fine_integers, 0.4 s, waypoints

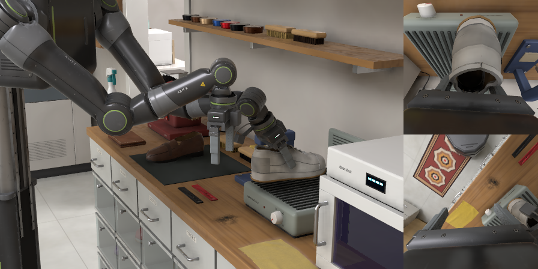R 580 -17 1100, 0 0 -100, 0 100 0, 110. L 695 211 1023, 40 33 -86, -64 77 0, 72. Camera 1043 -1472 1574, -32 91 -27, 94 33 -1
58041,-1662,109974,-22,-31389,27,11000,69549,21059,102270,-8959,24632,2478,7184

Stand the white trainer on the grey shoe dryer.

57898,-1657,110052,-14,-31387,38,11000,69952,21004,102290,-9064,24573,2421,6235
